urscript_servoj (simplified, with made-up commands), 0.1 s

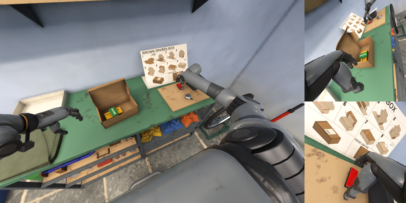R joints 25 61 -28 75 50 -49 28, 645 -516 46, -1 1 -100, 97 -25 -1, 92, tips 17 -7 123, 29 101 125, 6 101 125, -17 101 121. L joints 2 88 -9 139 76 -46 4, 472 219 184, 11 -1 -99, -67 74 -8, 59, tips 16 -9 124, 27 -84 125, 6 -85 124, -16 -84 121. Torso joints 717. Base. Head -24 50. Camera 121 -31 608, 60 -26 -76, -40 -92 0
right: servoj([0.4375, 1.0627, -0.4819, 1.3066, 0.8725, -0.8596, 0.4875])
right: rq_move(11)
right: set_thumb([0.017, -0.007, 0.123])
right: set_index([0.029, 0.101, 0.125])
right: set_middle([0.006, 0.101, 0.125])
right: set_ring([-0.017, 0.101, 0.121])
left: servoj([0.0378, 1.5285, -0.1657, 2.4259, 1.3197, -0.7957, 0.0657])
left: rq_move(98)
left: set_thumb([0.016, -0.009, 0.124])
left: set_index([0.027, -0.084, 0.125])
left: set_middle([0.006, -0.085, 0.124])
left: set_ring([-0.016, -0.084, 0.121])
set_torso([0.717])
set_base([0.000, 0.000, 0.0000])
set_head([-0.4112, 0.8643])

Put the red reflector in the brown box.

right: servoj([0.4346, 1.0319, -0.4967, 1.2697, 0.8507, -0.8238, 0.4839])
right: set_thumb([0.017, -0.008, 0.123])
right: set_index([0.028, 0.101, 0.125])
right: set_ring([-0.018, 0.101, 0.121])
left: servoj([0.0344, 1.5297, -0.1628, 2.4268, 1.3204, -0.7945, 0.0654])
left: rq_move(97)
left: set_thumb([0.016, -0.008, 0.124])
set_base([0.000, 0.000, -0.0003])
